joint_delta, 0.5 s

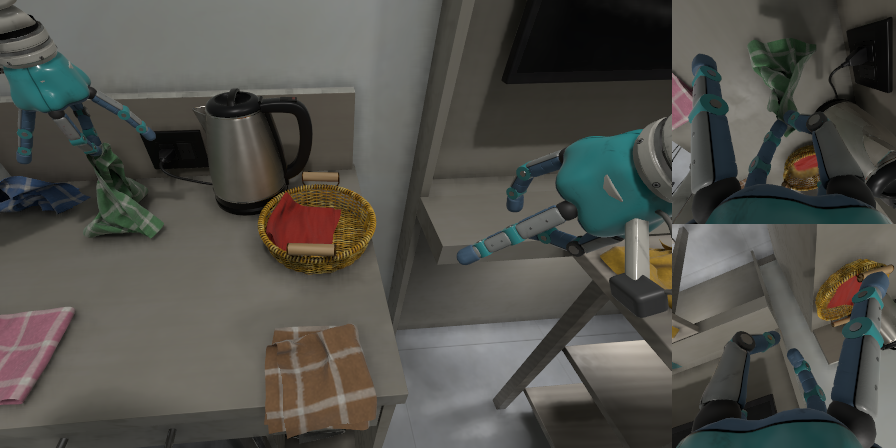R joints 86 46 -113 118 27 -45 79, 450 -120 318, 50 30 -82, 55 62 56, 16, tips 0 -15 123, 91 0 113, 0 14 123, -96 0 108. L joints 42 67 -51 86 70 -72 -118, 498 458 308, 17 5 -98, 80 57 16, 0, tips 0 9 124, 85 0 117, 0 -4 123, -76 0 122. Torso joints 561. Base. Head 13 41. Camera 158 18 532, 73 16 -66, 22 -98 0

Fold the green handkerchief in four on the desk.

R500500500500500500500501t500499500i504500496m500501500r500500500 L461558546633484486767501t500490494i500500500m500513492r500500500 B500500500 E501500
